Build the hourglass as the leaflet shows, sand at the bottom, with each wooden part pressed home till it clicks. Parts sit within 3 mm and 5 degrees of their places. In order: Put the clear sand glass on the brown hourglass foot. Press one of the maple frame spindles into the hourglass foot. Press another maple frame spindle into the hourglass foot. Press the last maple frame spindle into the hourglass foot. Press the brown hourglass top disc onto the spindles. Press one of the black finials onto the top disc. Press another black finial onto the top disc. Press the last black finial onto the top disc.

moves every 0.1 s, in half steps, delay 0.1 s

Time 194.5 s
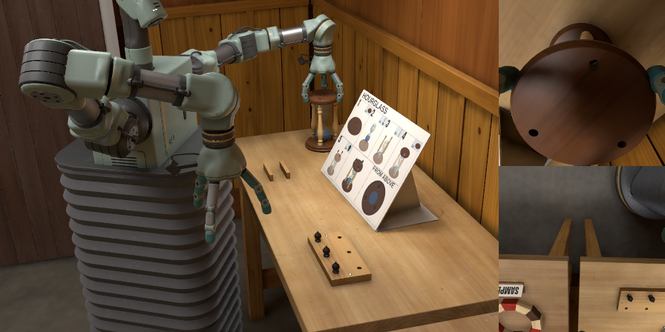C526 R480651515500600500529500596142t500418647i571541647m429541647e413573504 L553684780500600500515500599115t500567647i557468647m444468647e485631763

L496512497
L497512499
L497510499
L497512499
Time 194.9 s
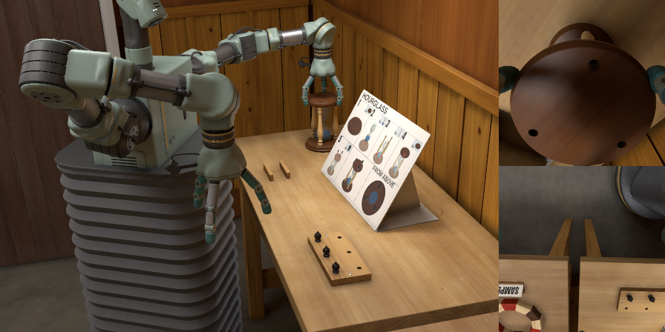C526 R480651515500600500529500596142t500418647i571541647m429541647e413573504 L553687780500600500515500599115t500567647i557468647m444468647e485631763

L497512499
L497516499
L498520501
L498520501
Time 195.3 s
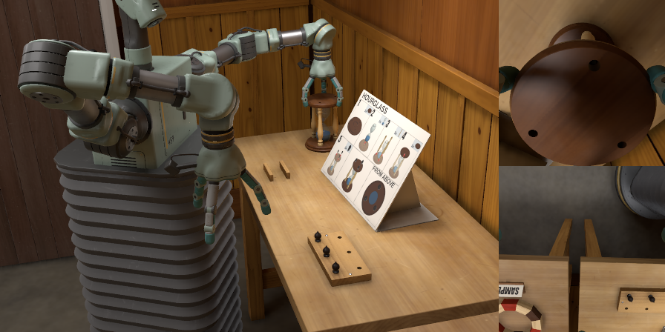C526 R480652515500600500529500596142t500418647i571541647m429541647e413573504 L553687780500600500515500599115t500567647i557468647m444468647e485631763

L498498501500500500500
hold
hold
hold
